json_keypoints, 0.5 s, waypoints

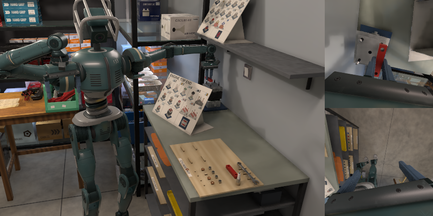R 360 -298 418, 0 0 -100, 0 -100 0, 110. L 88 798 219, 3 -1 -100, -34 -94 0, 18. Base. Camera 1517 -629 842, -75 54 -40, 58 82 1
{"right": {"points": [359.7, -298.2, 537.7, 359.5, -233.2, 417.7, 359.5, -363.2, 417.7]}, "left": {"points": [84.4, 799.0, 339.4, 81.1, 779.9, 219.4, 94.0, 815.8, 219.4]}, "base": [0.0, 0.0, 0.000]}

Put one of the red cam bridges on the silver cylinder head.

{"right": {"points": [359.8, -298.9, 537.3, 359.7, -233.9, 417.3, 359.5, -363.9, 417.3]}, "left": {"points": [88.1, 799.9, 335.4, 84.6, 782.5, 215.5, 95.9, 814.1, 215.3]}, "base": [-0.1, 0.0, 0.000]}
